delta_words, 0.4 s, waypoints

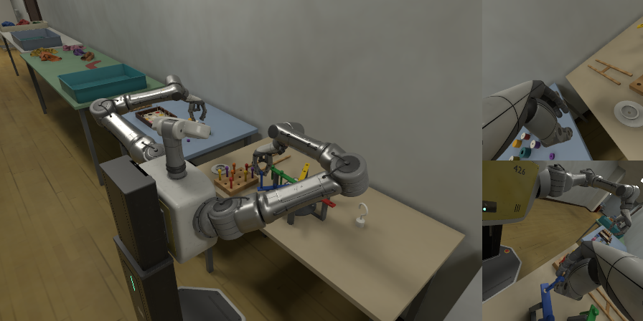R 83 757 1144, -1 100 -1, -88 0 48, 11, tips 16 38 135, 25 66 136, 6 65 136, -11 43 68. L -235 704 1581, 0 100 0, -79 0 -61, 28, tips 15 -28 134, 26 -73 136, 7 -73 135, -11 -43 71. Base. Camera 952, 0 52 85, 100 1 0

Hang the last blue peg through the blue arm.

R down 13 close 11t501503499i501498499m500499500r500501500 L right 0 tipaway 0 open 1t500500500i500500500m500501500r500500500 B500500500
